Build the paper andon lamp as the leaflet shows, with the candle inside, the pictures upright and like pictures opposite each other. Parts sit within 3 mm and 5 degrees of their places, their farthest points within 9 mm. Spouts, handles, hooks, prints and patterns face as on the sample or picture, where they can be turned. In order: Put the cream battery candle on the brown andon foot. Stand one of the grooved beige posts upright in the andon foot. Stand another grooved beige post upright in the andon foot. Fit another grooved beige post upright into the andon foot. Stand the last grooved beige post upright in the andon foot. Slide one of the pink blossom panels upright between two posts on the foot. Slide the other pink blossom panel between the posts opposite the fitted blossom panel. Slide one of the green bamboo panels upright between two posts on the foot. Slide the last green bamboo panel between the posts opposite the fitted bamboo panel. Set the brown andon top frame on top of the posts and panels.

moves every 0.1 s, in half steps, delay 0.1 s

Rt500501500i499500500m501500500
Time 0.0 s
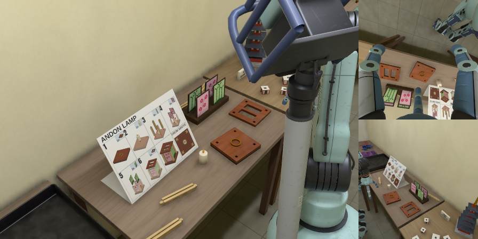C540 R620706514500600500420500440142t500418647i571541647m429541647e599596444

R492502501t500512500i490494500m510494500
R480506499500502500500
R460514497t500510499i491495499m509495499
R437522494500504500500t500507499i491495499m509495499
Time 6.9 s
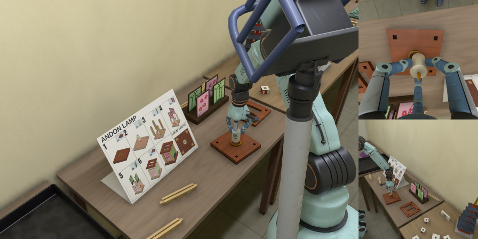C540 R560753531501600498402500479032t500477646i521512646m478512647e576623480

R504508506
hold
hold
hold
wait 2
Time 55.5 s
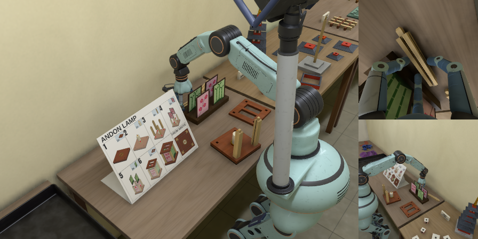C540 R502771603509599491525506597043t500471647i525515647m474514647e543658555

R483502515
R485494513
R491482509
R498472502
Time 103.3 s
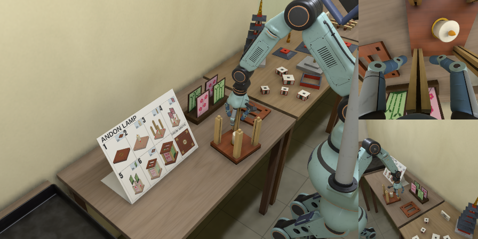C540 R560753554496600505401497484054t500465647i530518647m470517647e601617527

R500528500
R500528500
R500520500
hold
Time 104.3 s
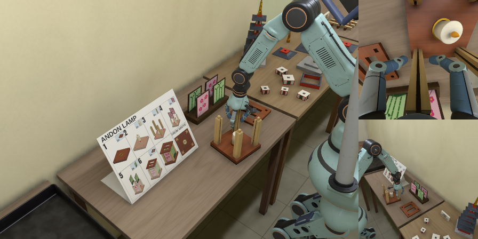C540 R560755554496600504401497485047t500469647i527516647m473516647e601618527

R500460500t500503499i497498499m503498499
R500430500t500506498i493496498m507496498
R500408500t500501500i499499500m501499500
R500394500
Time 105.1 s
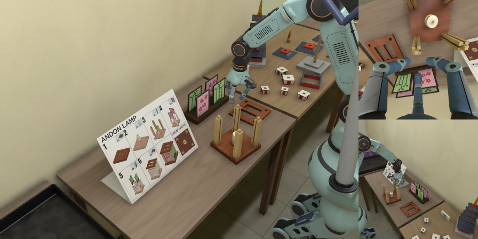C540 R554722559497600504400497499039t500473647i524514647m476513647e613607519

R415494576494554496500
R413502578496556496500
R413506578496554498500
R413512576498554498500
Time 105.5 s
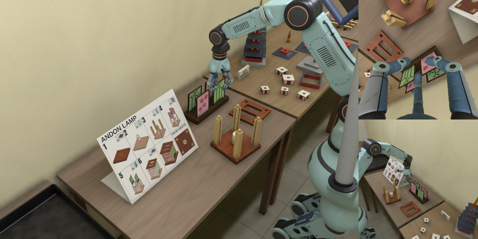C540 R535722576501600500408502540039t500473647i524514647m476513647e598622531

R421522570498552496500
R451540544498536498500
R481552517500520500500
R496542504
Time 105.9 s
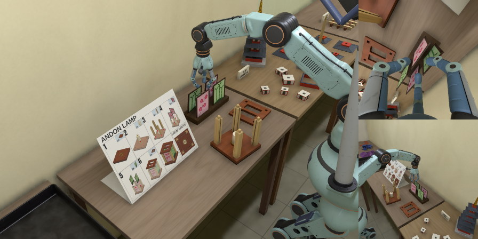C540 R524729586504600497423505564039t500473647i524514647m476513647e588640539

R500526500502502502500
R500510500
hold
hold
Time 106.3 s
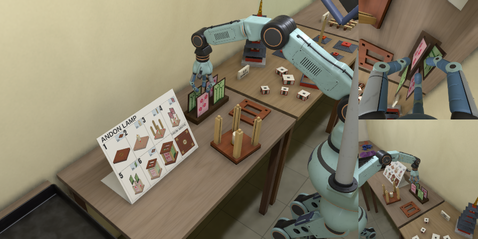C540 R524733586503600498424504565039t500473647i524514647m476513647e588641539

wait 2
R500510500t500506500i496497500m504498500
R498522500
R498534500t500506500i496497500m504498500
R498542500t500506500i495498500m504498500
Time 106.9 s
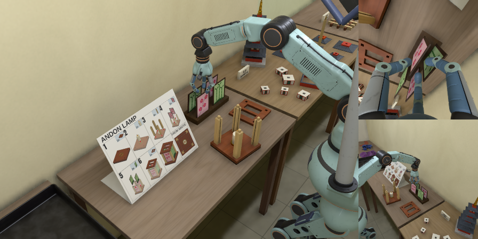C540 R524736586503600498424504565031t500478647i521512647m479512647e587643540

R500538500t500506500i495498500m504498500
R500524500t500506500i495498500m504497500
R500510500t500506500i495497500m504497500
Rt500506500i495497500m504497500
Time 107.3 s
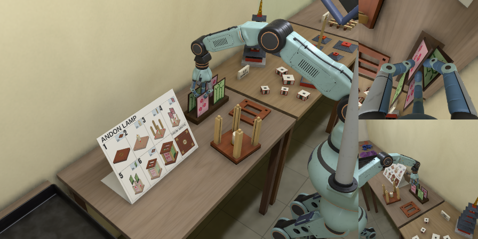C540 R524743586503600498424504565019t500485647i516509647m484509647e586646541

Rt500506500i495497500m505498500
Rt500506500i495497500m505498500
Rt500501500i499499500m505497500
Rt500500499m505496499
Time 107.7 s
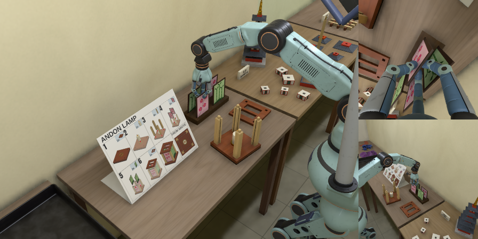C540 R524743586503600498424504565008t500490648i511507648m488508647e586646541

Rm505496499
Rt500503499i498498499m502498499
Rt500509496i491494495m507495496
Rt500515493i485491491m513491491
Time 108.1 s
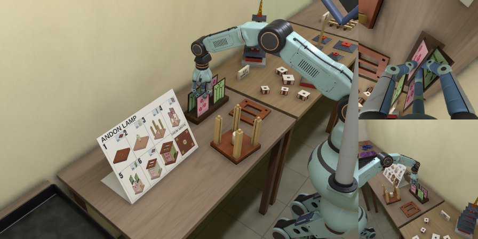C540 R524743586503600498424504565005t500490647i509506646m492506647e586646541

Rt500518490i482488488m517488487
Ri486489490m515488488
hold
Rt500516491m514488489
R500498500i488488490
R498486502
R498468502m513487489
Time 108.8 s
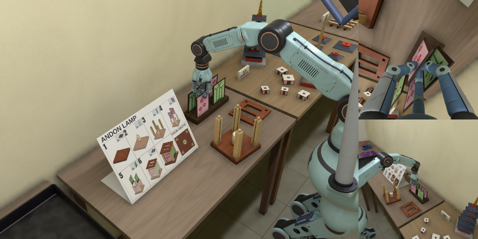C540 R524742586503600498424504565000t500491647i506505645m495505645e586645541

R500438500
R500412500
R500390500500502500500
R500380498t500517490i489488491m512486489
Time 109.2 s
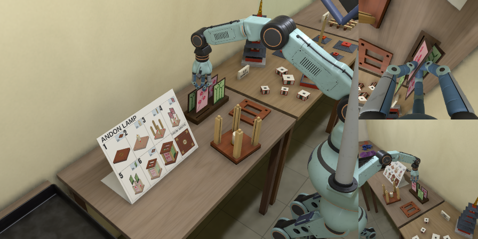C540 R524727587503600498424504565000t500491647i506505645m494505645e589638538

R509380485498504496500
R520388471495504490500
R538410443491504485500i485490489m516489488
R555444420488506479500
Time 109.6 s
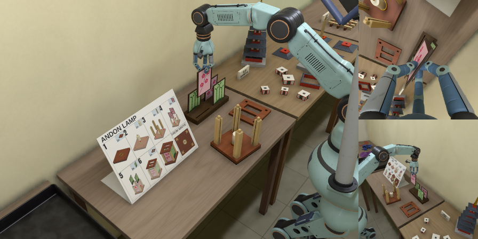C540 R527701582507600496426508567000t500491647i506505645m494505645e593629533

R566470405486506475500
R569490401488506477500
R571500399493506484500t500516491
R573502397498506494500
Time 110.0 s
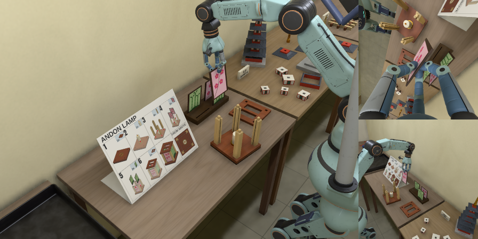C540 R541696561522597487432525569000t500491647i506506645m495506645e602615523

R577500392502506504500
R575500395507506512500
R575500397511504519500
R573500401514504523500
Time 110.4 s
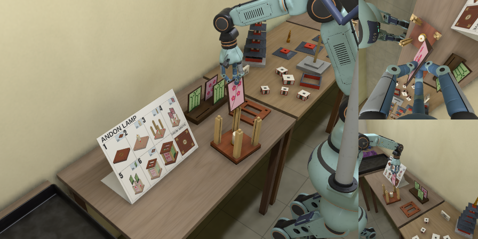C540 R558696538516598490434518573000t500491647i506505645m495505645e623599508

R560504418512504521500
R542508441509504515500
R520514471
R505518492
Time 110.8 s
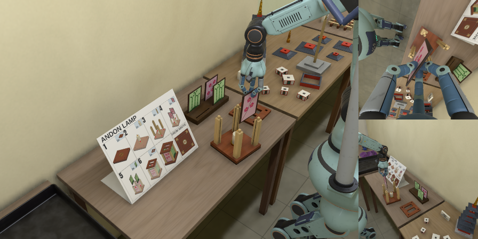C540 R569697522502600500434501575000t500491647i506505645m495505645e640593499

R500514500498500500500
hold
hold
hold
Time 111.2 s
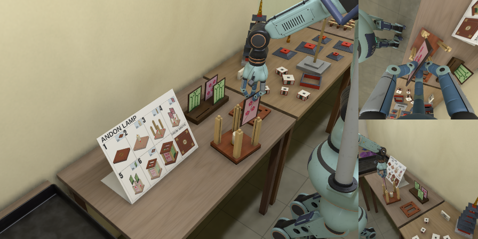C540 R569699522501600499434502575000t500491647i506505645m495505645e640593499

hold
hold
hold
R500500500498500498500
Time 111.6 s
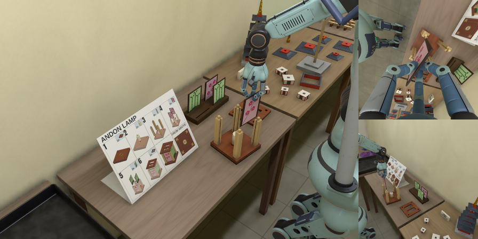C540 R569699522501600499434502575000t500491647i506505645m495505645e640593499

R498500500496500496500
R498502500496502496500
R500502500496502496500
hold
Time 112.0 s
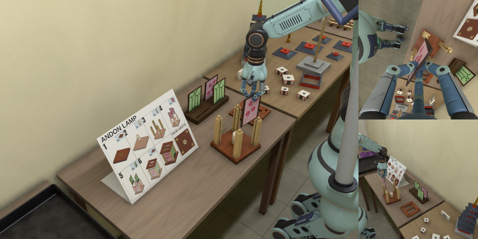C540 R569699522504600496435506576000t500491647i506505645m495505645e638594500

hold
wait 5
R500506502
R500514502
R500518500
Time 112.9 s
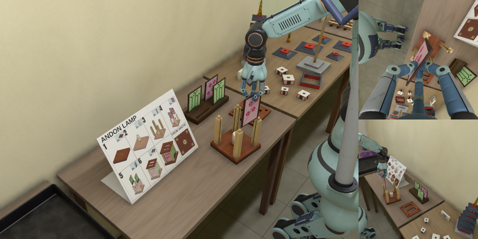C540 R569700522504600495435506576000t500491647i506505645m495505645e637594501

R500518500
R500516500
R500514500
R500508500
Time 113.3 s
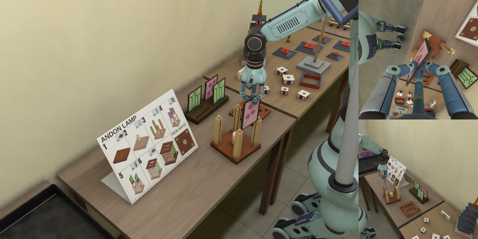C540 R569704522504600495435506576000t500491647i506505645m495505645e635594501

hold
hold
R500508500
R500518500
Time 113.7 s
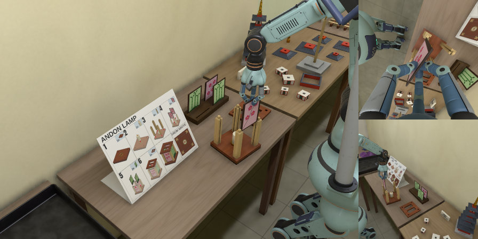C540 R569705522504600495435506576000t500491647i506505645m495505645e634595501

R500534500
R500548500
R500558500
R500566500
